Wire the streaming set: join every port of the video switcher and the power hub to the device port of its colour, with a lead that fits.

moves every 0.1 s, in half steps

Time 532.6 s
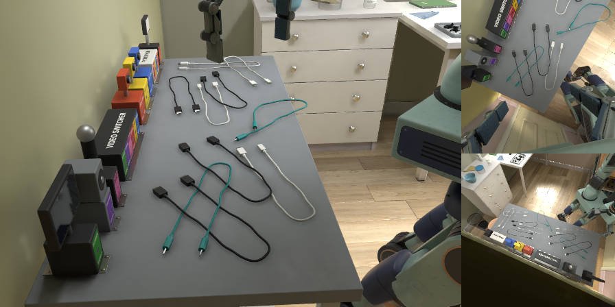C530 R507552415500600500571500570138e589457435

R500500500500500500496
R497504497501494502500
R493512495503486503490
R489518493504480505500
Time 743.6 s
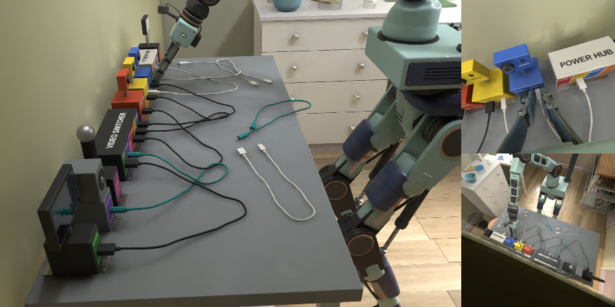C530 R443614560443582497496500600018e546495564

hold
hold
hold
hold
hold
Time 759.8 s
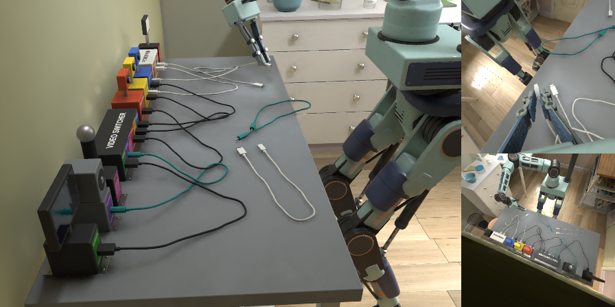C530 R521607574540585466434501425011e577527609

R468462524498532498500
R462486527498536498500
R462496527500538500500
R462500525500538500500
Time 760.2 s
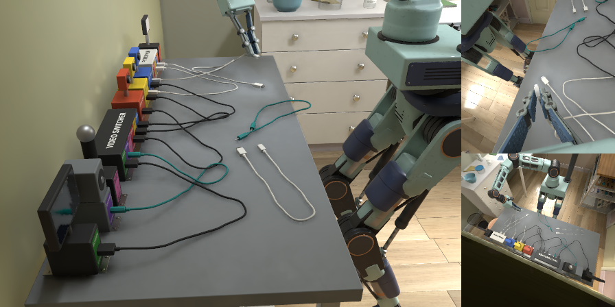C530 R513604580530584456416502446011e577527609

R462502527500538500500
R464502527500538500500
R464500527500540502500
R464500527500538502500
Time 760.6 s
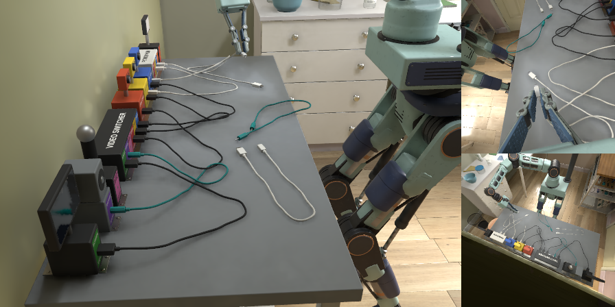C530 R504604586516584448404501472011e579528610

R462500527500538500500e509510505
R462500527500538500500
R464500525500538502500
R462502525500538502500
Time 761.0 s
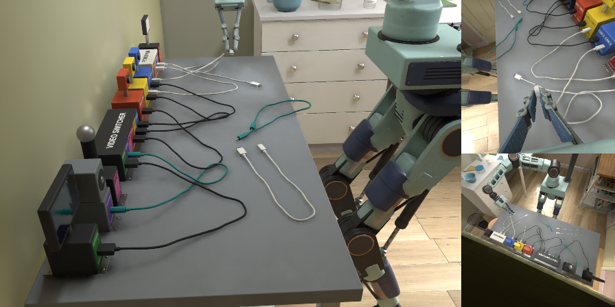C530 R496604591500584445400501501011e580529611

R464500527500538500500
R464500527500538500500
R462500527502538502500
R462500525502538502500
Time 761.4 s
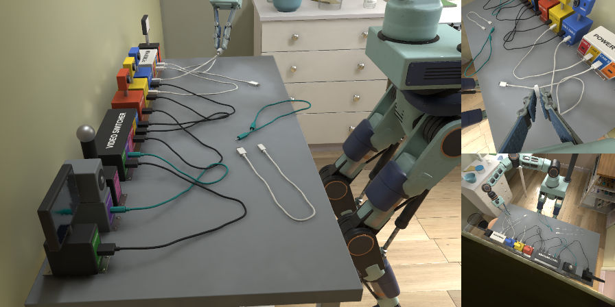C530 R488604597485584448405501530011e582529612

R464500525500538500500
R464500525500538500500e510500503
R462500527500538502500
R464500527500538502500
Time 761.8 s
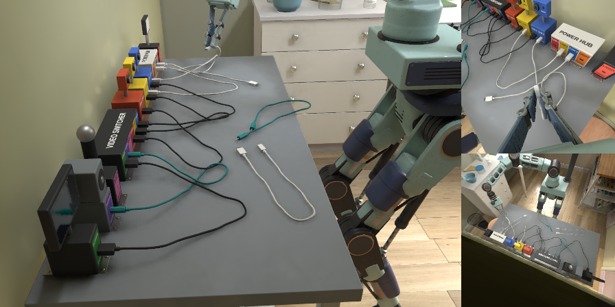C530 R480604603470584454417501556011e584528612

R464500527500538502500
R462500525500538500500
R464500525500538500500
R462500525502538502500
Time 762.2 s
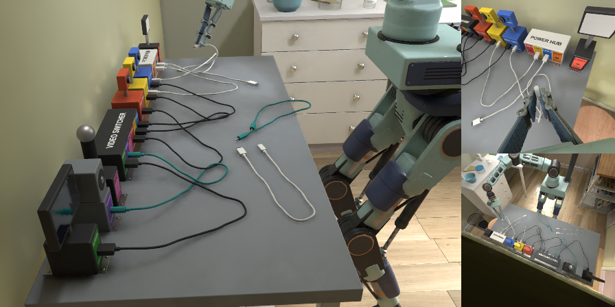C530 R472604609458583464437501577011e584525612

R464500527502538502500
R464500527500538500500
R464500527500538500500
R462500525502538500500
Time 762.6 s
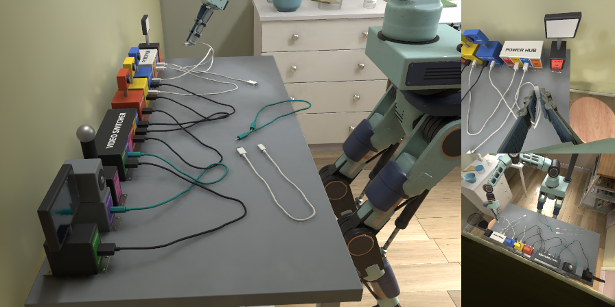C530 R464605615449583478461501592011e581521609

R462500525502538502500
R462502525500538502500
R460508525500536500500
R457526520502532500500
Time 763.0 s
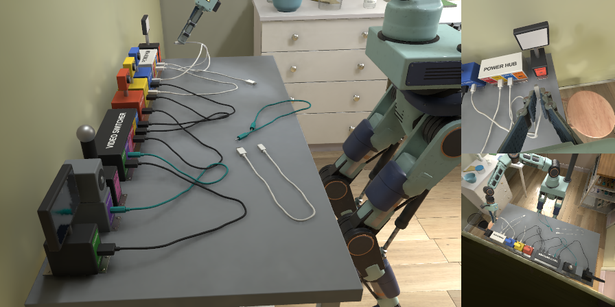C530 R455606620445583492488501599011e574516605

R453544516502526500500e450520481
R460552509e457538488
R467550502500504500500e465542491
R478530499
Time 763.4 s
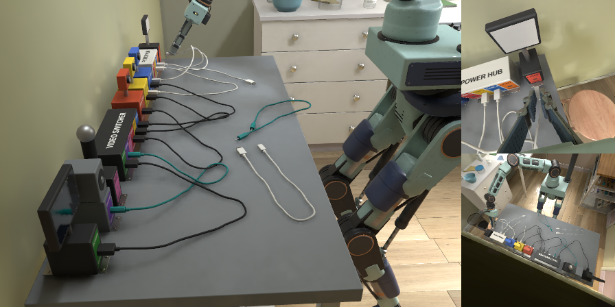C530 R447616621445583497497501600011e565523602

R486512500
R494502499
hold
hold
hold
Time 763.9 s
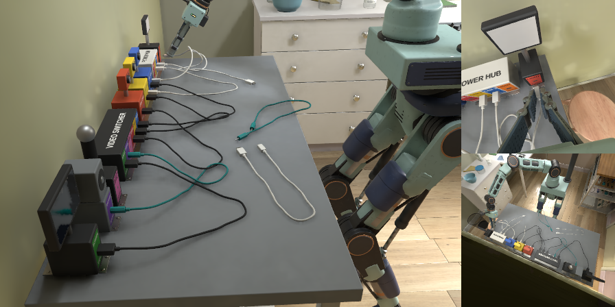C530 R446617621444583498497501600011e563525601

hold
R494496499501504496500
R488492498501508494500
R488492498
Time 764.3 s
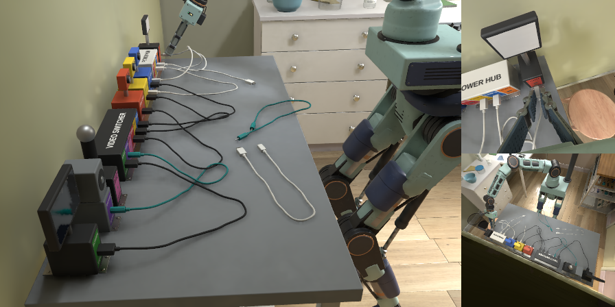C530 R444616621447585499500501600011e560524599

R490498501
R490498501
R486498498
R480498499502500500500
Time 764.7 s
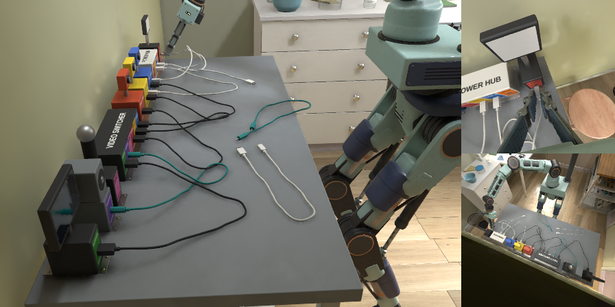C530 R443616621448585500500501600011e558525598

R476496499
R470494498
R466494497
R466494499
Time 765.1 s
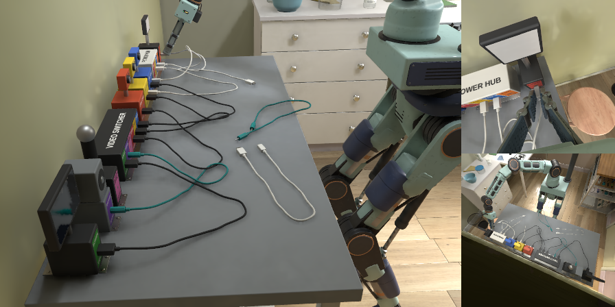C530 R442615621451587500500501600011e555526596

hold
hold
hold
R470496498
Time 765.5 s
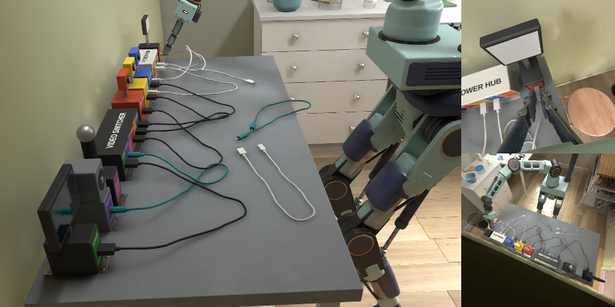C530 R442615621451587500500501600011e555526596

hold
hold
hold
R486496498
R498496500
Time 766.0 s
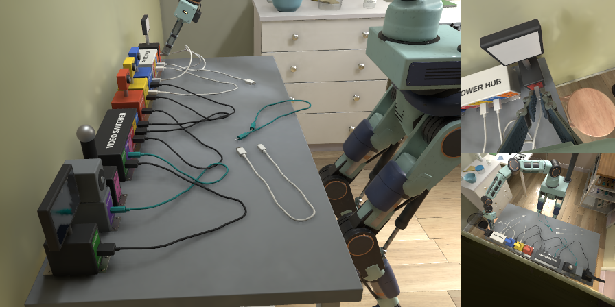C530 R442615621450586500500500600011e556526596

R502494500
R502494498
R502494498
hold
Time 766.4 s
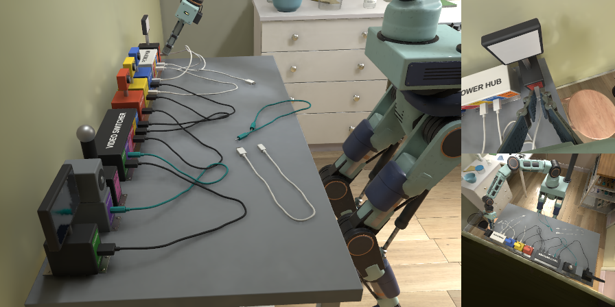C530 R442615621448585500501500600011e557524597

hold
R502494500500500502510
R500494500500500502507
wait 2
R500494500
hold
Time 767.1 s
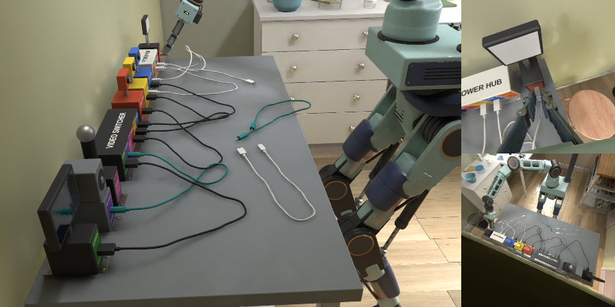C530 R441614621447585500501500600017e558524597

hold
hold
hold
hold
hold
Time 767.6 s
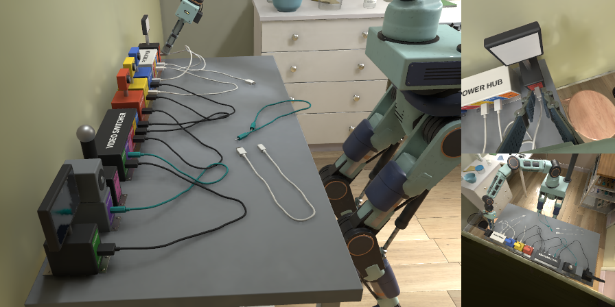C530 R442615621447585500501500600018e558524597

R506486501
R512466500
R520438501
R528422500500498500500
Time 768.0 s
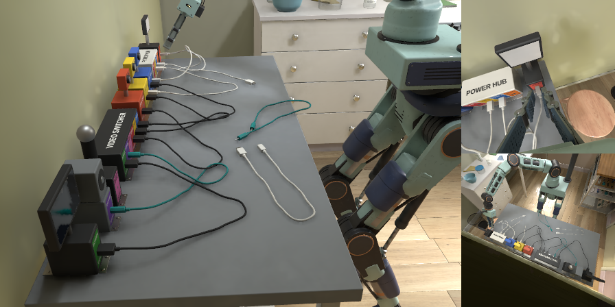C530 R444607621447585501501500600018e561518598

R535424493498488500500
R542438486498476500500
R539464481500468500500e547498527
R533486478500464500500
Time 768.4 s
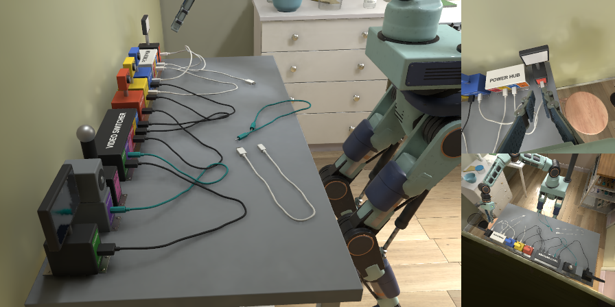C530 R451594619447584494489500599018e571511601

R530504476498462500500
R529508478498462500503
R529508478498460500500
R529508478500462500500
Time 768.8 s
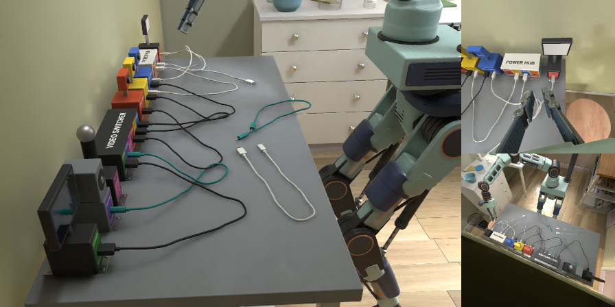C530 R458595614451584479461500592021e576517606

R530508476500462500500
R530508476498462502500
R527508478498464502500
R528508476500464500500
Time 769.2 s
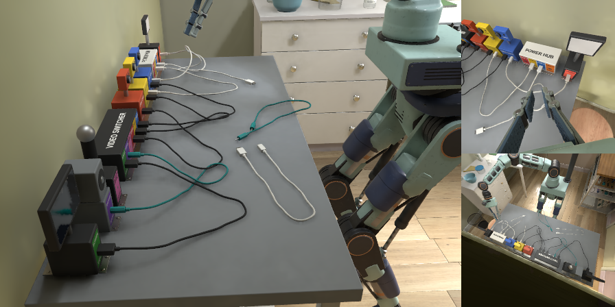C530 R466597609459584464434500575021e577522608

R528506476500462500500
R529508478498462500500
R529508478498462500500
R530508476500462500503
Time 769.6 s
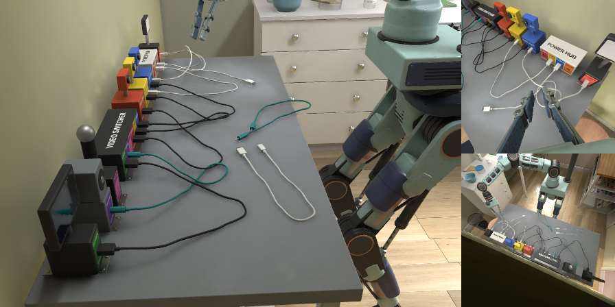C530 R472598604470583453415500553021e575526608

R528506476500464500503e484524500
R528508476498462498500e481522493
R529510478498462498500e479516491
R530508476500462500500
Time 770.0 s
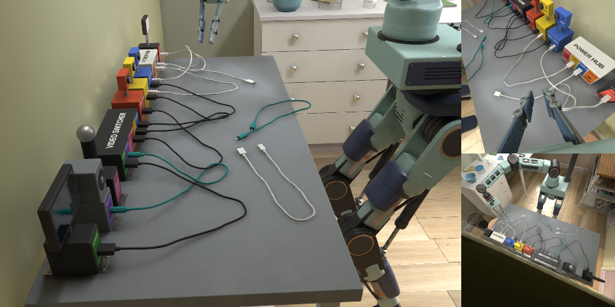C530 R478600598485583447404500527024e572530608

R530506476500462500500
R528506476500462500500
R527508478498464498500
R529508478498462498500
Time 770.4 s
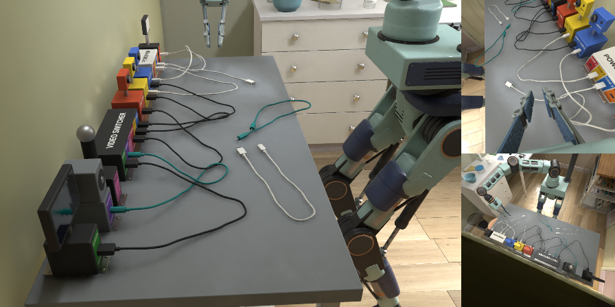C530 R485601593500583444400500499024e567532606

R530508476500462500500
R530508476500462500500
R527506478498464500503
R528508476498464498500
